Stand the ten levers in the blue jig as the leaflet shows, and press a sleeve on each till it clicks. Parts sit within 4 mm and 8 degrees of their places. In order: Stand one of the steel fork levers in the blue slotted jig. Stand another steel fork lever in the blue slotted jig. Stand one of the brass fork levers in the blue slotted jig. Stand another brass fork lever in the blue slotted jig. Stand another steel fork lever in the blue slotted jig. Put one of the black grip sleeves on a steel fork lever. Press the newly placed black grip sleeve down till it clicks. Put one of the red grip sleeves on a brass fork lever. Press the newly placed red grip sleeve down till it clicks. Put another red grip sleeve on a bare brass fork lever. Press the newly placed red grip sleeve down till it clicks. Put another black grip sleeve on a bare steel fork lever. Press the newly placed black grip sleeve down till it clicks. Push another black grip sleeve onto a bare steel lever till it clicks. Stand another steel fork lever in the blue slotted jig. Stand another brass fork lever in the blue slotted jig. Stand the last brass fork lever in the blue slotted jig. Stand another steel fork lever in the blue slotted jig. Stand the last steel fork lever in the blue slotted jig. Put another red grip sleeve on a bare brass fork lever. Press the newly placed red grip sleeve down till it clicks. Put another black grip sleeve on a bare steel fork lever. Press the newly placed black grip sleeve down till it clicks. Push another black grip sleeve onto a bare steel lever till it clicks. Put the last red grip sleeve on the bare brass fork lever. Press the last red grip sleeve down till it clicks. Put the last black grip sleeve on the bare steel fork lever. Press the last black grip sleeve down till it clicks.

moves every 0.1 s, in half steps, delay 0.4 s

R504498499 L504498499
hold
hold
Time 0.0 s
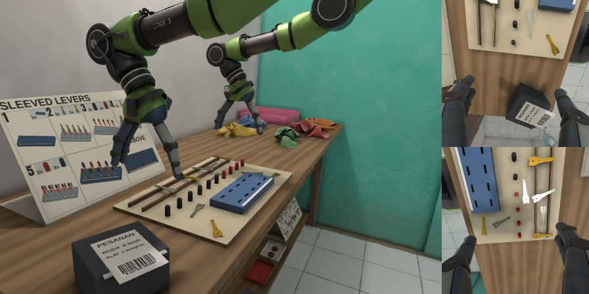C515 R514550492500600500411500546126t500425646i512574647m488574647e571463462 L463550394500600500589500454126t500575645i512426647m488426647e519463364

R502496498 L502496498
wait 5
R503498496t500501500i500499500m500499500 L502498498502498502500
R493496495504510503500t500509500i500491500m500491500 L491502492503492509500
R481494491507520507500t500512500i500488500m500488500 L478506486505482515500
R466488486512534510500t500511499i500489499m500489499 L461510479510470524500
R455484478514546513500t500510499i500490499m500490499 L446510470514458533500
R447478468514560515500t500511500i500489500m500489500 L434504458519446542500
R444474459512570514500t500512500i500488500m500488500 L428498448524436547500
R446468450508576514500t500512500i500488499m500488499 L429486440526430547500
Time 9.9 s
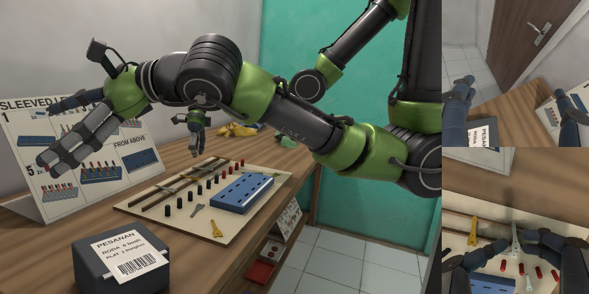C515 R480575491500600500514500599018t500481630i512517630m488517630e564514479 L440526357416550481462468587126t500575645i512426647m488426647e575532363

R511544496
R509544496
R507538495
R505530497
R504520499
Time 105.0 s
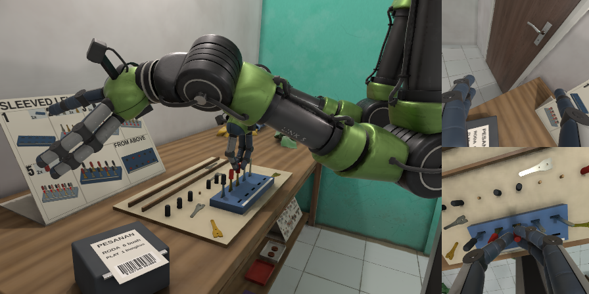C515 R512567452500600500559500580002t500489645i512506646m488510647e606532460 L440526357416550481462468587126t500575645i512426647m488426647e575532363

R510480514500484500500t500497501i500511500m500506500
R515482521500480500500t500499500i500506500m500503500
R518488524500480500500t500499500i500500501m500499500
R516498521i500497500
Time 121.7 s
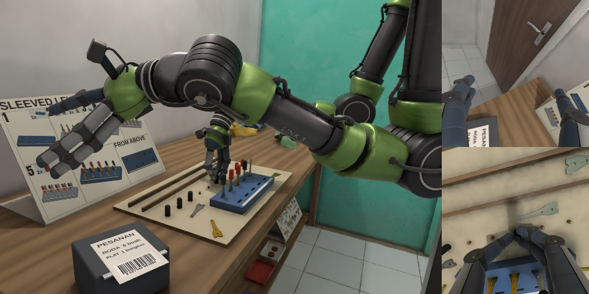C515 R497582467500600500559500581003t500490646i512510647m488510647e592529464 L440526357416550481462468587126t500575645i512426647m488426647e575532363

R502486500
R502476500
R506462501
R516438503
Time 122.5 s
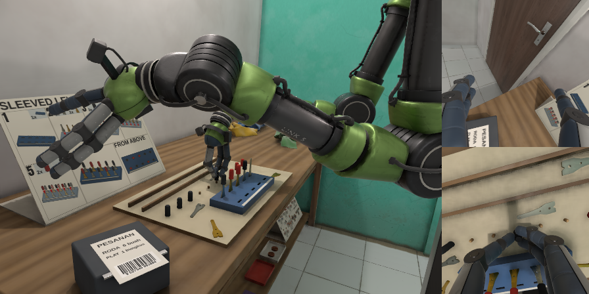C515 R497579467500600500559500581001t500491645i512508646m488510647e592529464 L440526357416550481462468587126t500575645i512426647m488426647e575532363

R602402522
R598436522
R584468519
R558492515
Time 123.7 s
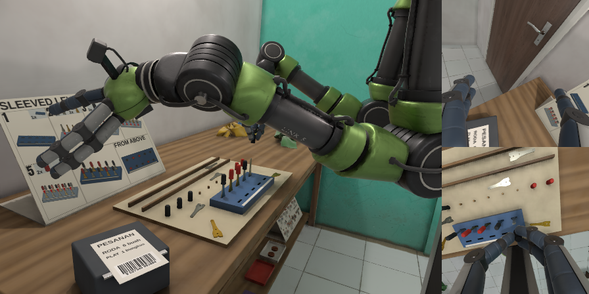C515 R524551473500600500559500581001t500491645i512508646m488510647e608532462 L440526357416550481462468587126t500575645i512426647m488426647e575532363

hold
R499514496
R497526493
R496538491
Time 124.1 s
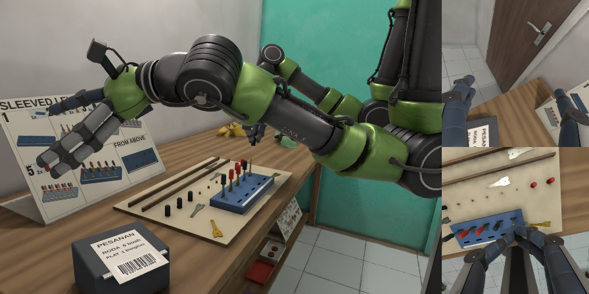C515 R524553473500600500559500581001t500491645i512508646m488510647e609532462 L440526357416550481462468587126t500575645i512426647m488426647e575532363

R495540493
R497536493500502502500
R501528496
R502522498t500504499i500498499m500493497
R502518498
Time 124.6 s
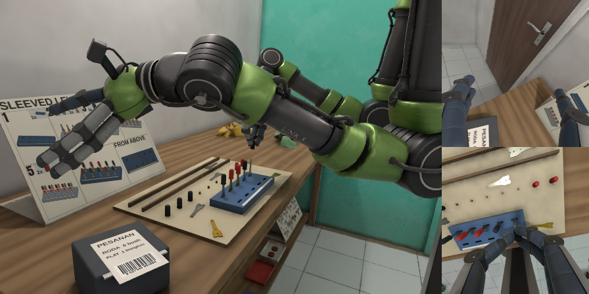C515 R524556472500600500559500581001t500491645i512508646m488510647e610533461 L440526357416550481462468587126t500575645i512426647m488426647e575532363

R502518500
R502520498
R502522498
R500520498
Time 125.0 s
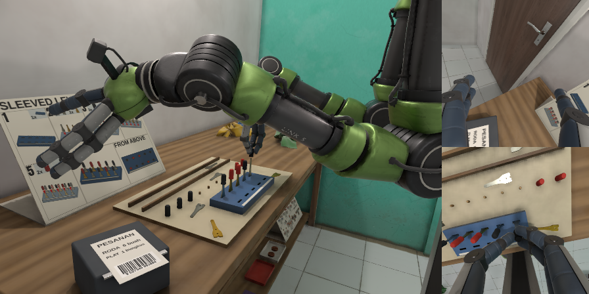C515 R523562472500600500560500580001t500491645i512508646m488510647e612533461 L440526357416550481462468587126t500575645i512426647m488426647e575532363

R500514500
R502508500
hold
hold
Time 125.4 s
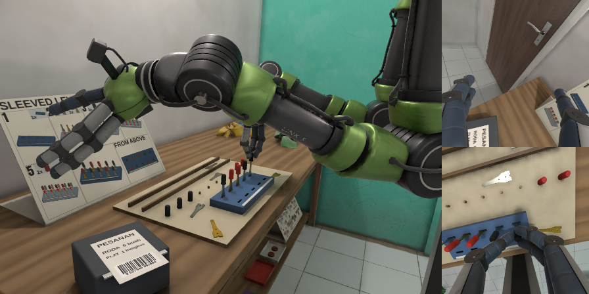C515 R523565472500600500560500580001t500491646i512508646m488510646e613533460 L440526357416550481462468587126t500575645i512426647m488426647e575532363

hold
Rt500504498i500499499m500496498
R502496498t500501500i500499500m500499500
R502494498t500499500i500501500m500501500
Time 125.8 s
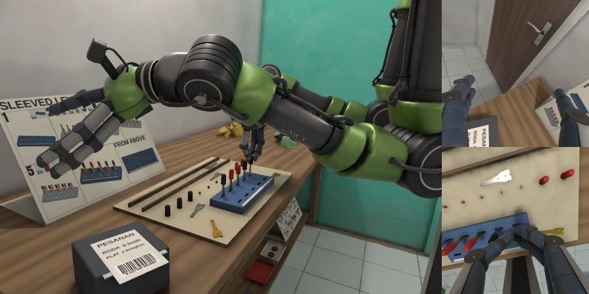C515 R523567472500600500560500580001t500491646i512508646m488510646e613533460 L440526357416550481462468587126t500575645i512426647m488426647e575532363

R502494500t500498500i500502500m500502500
R502492500500496500500t500496500i500504500m500503500
R502490500500494500500t500495500i500505500m500504500
R505484507500488500500t500492500i500509500m500508500
R508480514500484500500t500494500i500509501m500508500
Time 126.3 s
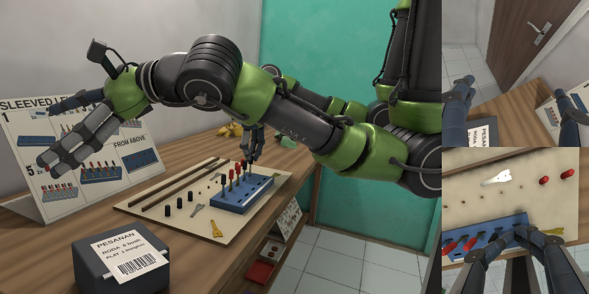C515 R523567472499600500560500580003t500490646i512508646m488511647e613533460 L440526357416550481462468587126t500575645i512426647m488426647e575532363

R515482521500482500500i500508501m500507500
R516488525500482500500i500502500m500501500
R515498521500486500500i500499500m500498500
R510506514
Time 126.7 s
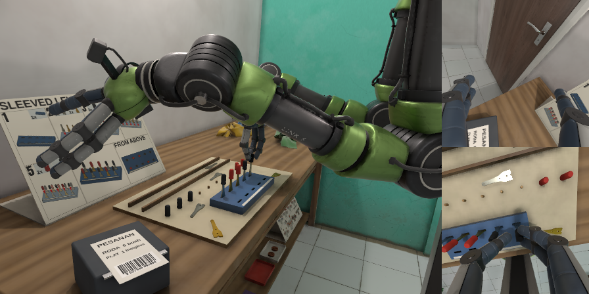C515 R523566472500600500557500582013t500484646i512514646m488516647e613533460 L440526357416550481462468587126t500575645i512426647m488426647e575532363

R507514507m500498500
R504520503
R504526501500500498500
R504532501
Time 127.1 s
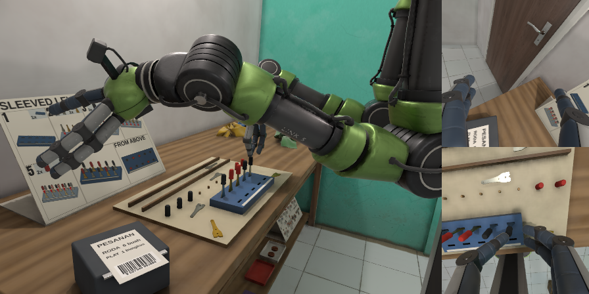C515 R525563475499600500549500587022t500481646i512520647m488520647e611533461 L440526357416550481462468587126t500575645i512426647m488426647e575532363

hold
R506528503
Rt500496503
hold
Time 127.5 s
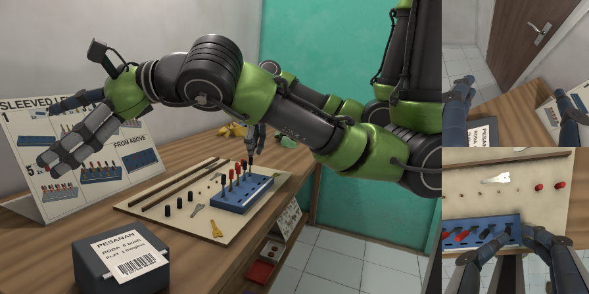C515 R525564476498600499547501588019t500482644i512518647m488518647e611533461 L440526357416550481462468586126t500575645i512426647m488426647e575532363

Rt500495504
Rt500494504
R508520503
R508506503t500493504
R508488503t500493504
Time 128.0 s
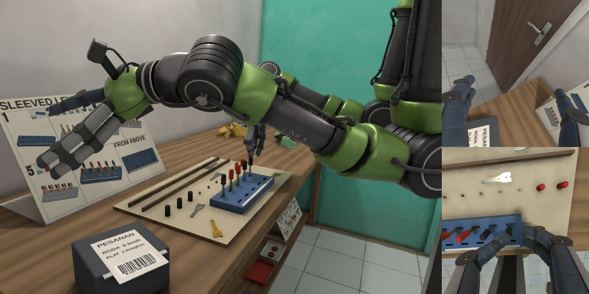C515 R525565476498600498547502588017t500484643i512518647m488518647e611533461 L440526357416550481462468586126t500575645i512426647m488426647e575532363

R506468503t500494504
R502456500
R502454498t500502499
R502466498t500504498
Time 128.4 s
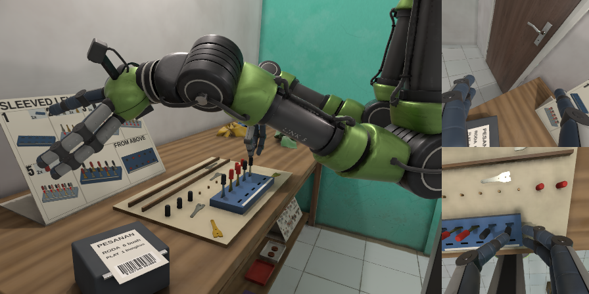C515 R525564476499600499547502588020t500481645i512518647m488518647e611533461 L440526357416550481462468586126t500575645i512426647m488426647e575532363

Rt500504497
hold
R502498500
hold
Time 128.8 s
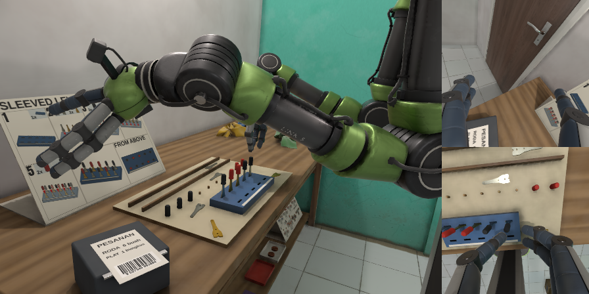C515 R526558476500600500547500588024t500478648i512518647m488518647e609533462 L440526357416550481462468587126t500575645i512426647m488426647e574532363

hold
hold
Rt500492503i500508502m500508502
Rt500474506i500526505m500526505
Rt500458503i500543503m500539503
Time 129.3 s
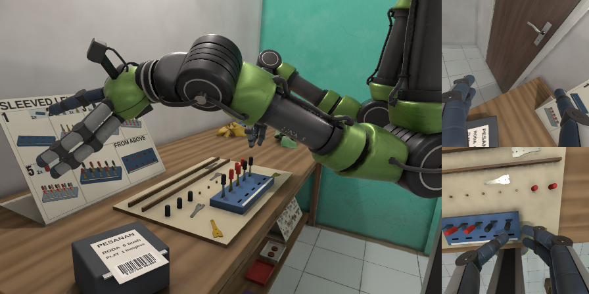C515 R526557476500600500547500588021t500481645i512518647m488518647e609532462 L440526357416550481462468587126t500575645i512426647m488426647e575532363

Rt500458498i500545497m500545497
Rt500469495i500531495m500532495
hold
Rt500493497
Ri500502499
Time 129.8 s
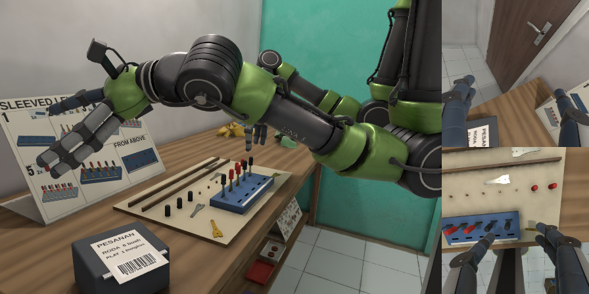C515 R526557476500600500547500588085t500448651i512551652m488549652e609532462 L440526357416550481462468587126t500575645i512426647m488426647e575532363

R502498500t500503499i500496499m500497499
R500492500t500512500i500488500m500489500
R500486500500502500500t500512500m500489500
R495482503502504498500t500511500i500489500m500489500
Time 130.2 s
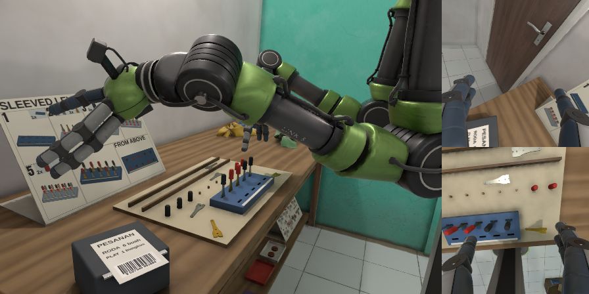C515 R526557476500600500547500588126t500425646i512573647m488573647e609532462 L440526357416550481462468587126t500575645i512426647m488426647e575532363

R490482508502506498500t500511500i500490500m500489500
R469480525505512497500t500511500i500490500m500489500
R445482545507520495500t500511500i500490500m500489500
R419498565510534490500t500511498i500490499m500490498
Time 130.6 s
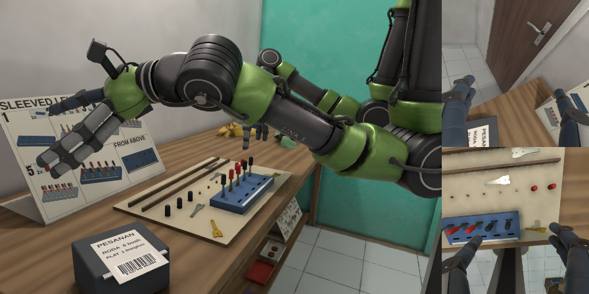C515 R525556476500600500548500588108t500437646i512562647m488562647e608532463 L440526357416550481462468587126t500575645i512426647m488426647e575532363

R405518578514544488500t500503500i500499500m500498500
R402542584517550485500t500515499i500489500m500489500
R408560581517550487500t500504500i500498500m500496500
R424572570516544489500t500514498i500490499m500488499
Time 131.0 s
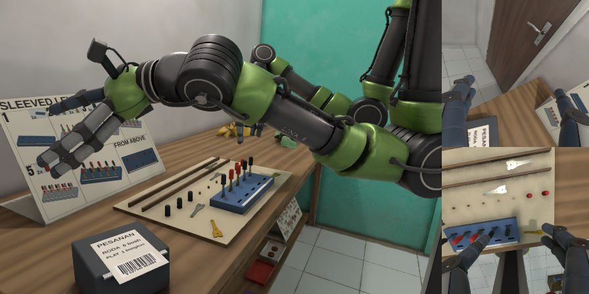C515 R519553481503600503555496584082t500450646i512550647m488549647e603532465 L440526357416550481462468587126t500575645i512426647m488426647e575532363

R443578555514536490500t500495499i500501498m500502499
R465572536511526494500
R480560521507518497500i500503499
R492546509
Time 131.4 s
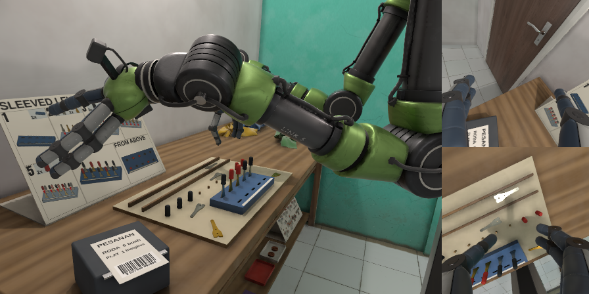C515 R504560495514599508574484565064t500461645i512543647m488540646e588527471 L440526357416550481462468587126t500575645i512426647m488426647e575532363

R499534504
R502522500
hold
R502504500502500500500
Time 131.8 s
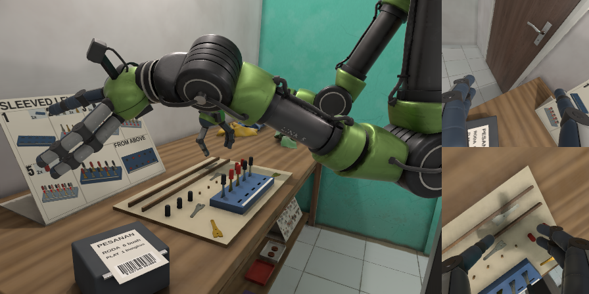C515 R497571501520597511582478552069t500457644i512543645m488542646e581525473 L440526357416550481462468587126t500575645i512426647m488426647e575532363

hold
hold
hold
R502512498
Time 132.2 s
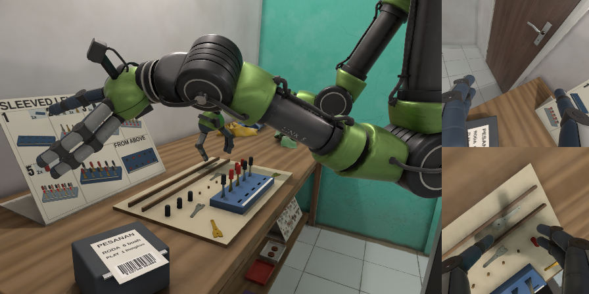C515 R497575501519597511583478551069t500456644i512543645m488542645e581525473 L440526357416550481462468587126t500575645i512426647m488426647e575532363

R502524498
R502532498
R502532500
R502526500
R504520503
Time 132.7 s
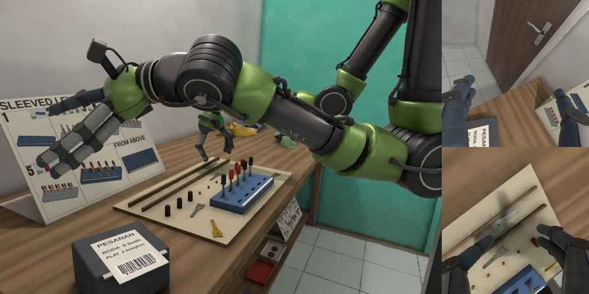C515 R497575501519597512583477551069t500456644i512543645m488542645e581525473 L440526357416550481462468587126t500575645i512426647m488426647e575532363

R507512507
R511506516
R516500525
R521500532
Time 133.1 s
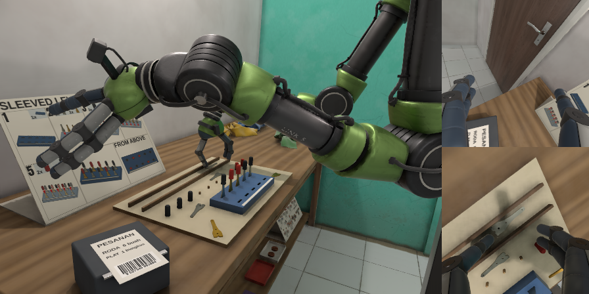C515 R497581501519597512583477551069t500456644i512543645m488542645e582525473 L440526357416550481462468587126t500575645i512426647m488426647e575532363

R525500541
R526500545
R530500550
R531500552
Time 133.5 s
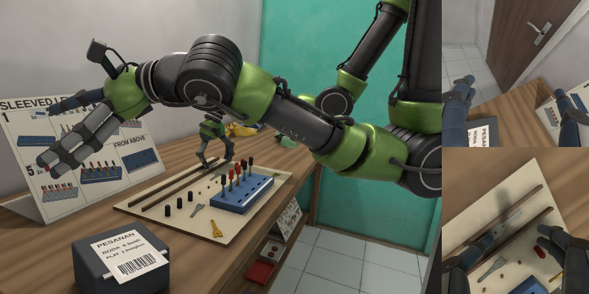C515 R498582503519597512583477551070t500455644i512543645m488542645e582525473 L440526357416550481462468587126t500575645i512426647m488426647e575532363

R531500552t500501501
R530500550
R525500543
R520502534t500502500
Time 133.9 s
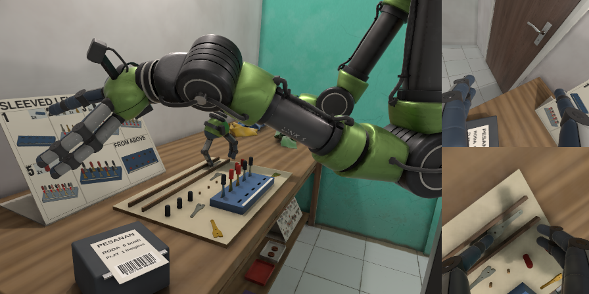C515 R502582510519597512583478551070t500455644i512543645m488542645e584526475 L440526357416550481462468587126t500575645i512426647m488426647e575532363

R514502523
Rt500503500
hold
hold
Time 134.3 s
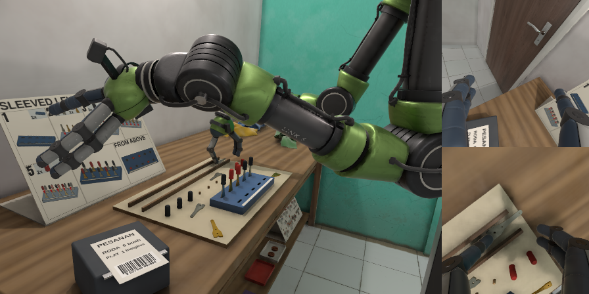C515 R507582518519598512583478551071t500455645i512543645m488542645e586526477 L440526357416550481462468587126t500575645i512426647m488426647e575532363

hold
R502496498502500500500t500505494i500496494m500497494
R502488498502500502500t500513485i500488485m500489485
R499476496503500505500t500508491i500489487m500489487
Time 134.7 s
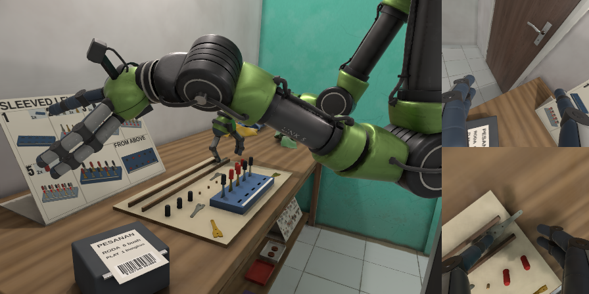C515 R508582521519598512583478551070t500455644i512543645m488542645e586526478 L440526357416550481462468587126t500575645i512426647m488426647e575532363

R499466494505502507500t500494505i500490492m500490492
R499460494506512509500i500490498m500490498
R499456496508526512500i500488499m500490499
R500462502506532511500t500506497i500500499m500499499
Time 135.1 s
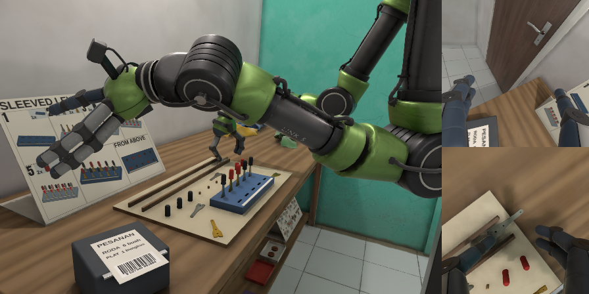C515 R509582521518598512583478551057t500462638i512536639m488536639e586526478 L440526357416550481462468587126t500575645i512426647m488426647e575532363

R501474508502536511500t500518491i500498498m500497497
R501486518500550510500t500506491i500496500m500495500
R497490528498564514500t500507491i500496501m500496501
R496492534496576520500t500505494i500496501m500496501
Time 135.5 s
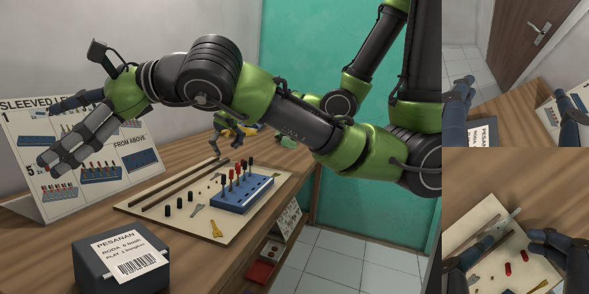C515 R508576521514598514587480546049t500457643i512523631m488523631e589527476 L440526357416550481462468587126t500575645i512426647m488426647e575532363

R494492533494578521500t500508496m500498500
R493494527494564519500t500506499
R494498519495546515500t500505500
R498504512498530512500t500505500
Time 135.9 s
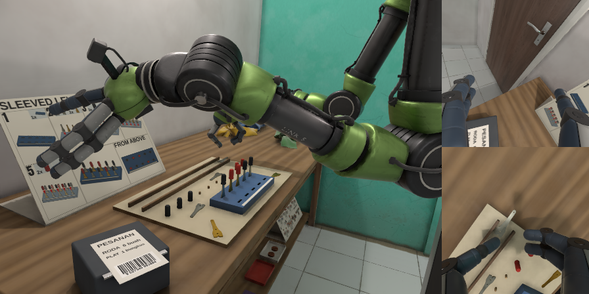C515 R508573523512599511597486521034t500469633i512519630m488519630e591528475 L440526357416550481462468587126t500575645i512426647m488426647e575532363

R501508506497524508500t500503499i500498499m500498499
R502514502497524508500t500509495i500493497m500492497
R502520502495526507500t500503499i500498499m500498499
R502524500495520505500t500500502i500503501m500502501
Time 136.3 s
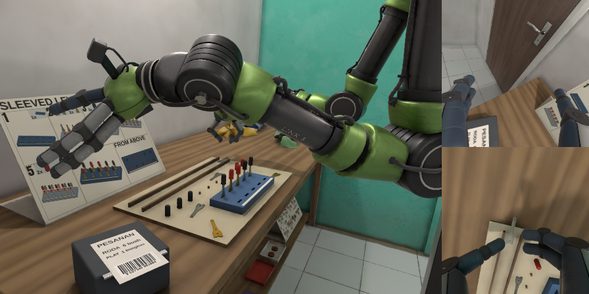C515 R506572528504600505598496483023t500477629i512517631m488518631e592528475 L440526357416550481462468587126t500575645i512426647m488426647e575532363

R502524500496512501500t500497503i500504502
hold
R500508500498502500500
R500502500
